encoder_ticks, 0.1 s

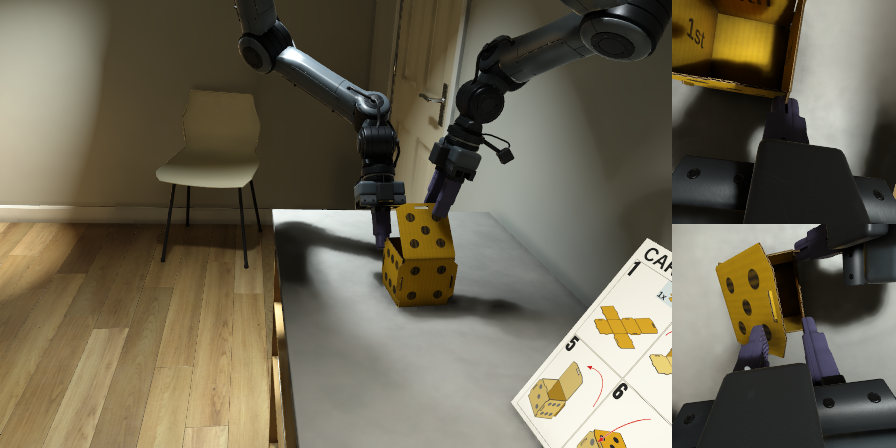R joints 58 30 -97 99 -71 -16 -2, 307 -101 175, -24 10 -97, 38 93 0, 36. L joints 23 23 -72 84 -51 -23 6, 246 -29 79, -20 -50 -84, -92 38 0, 1. Torso joints 767. Base. Camera -454 -817 551, 55 74 -39, 82 -57 7
2710,2387,942,3171,1242,1871,2023,36,2310,2311,1224,3001,1472,1790,2120,1,767,0,0,2048

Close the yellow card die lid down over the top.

2695,2341,927,3097,1271,1872,1994,36,2311,2310,1224,3000,1470,1788,2122,0,766,0,0,2048
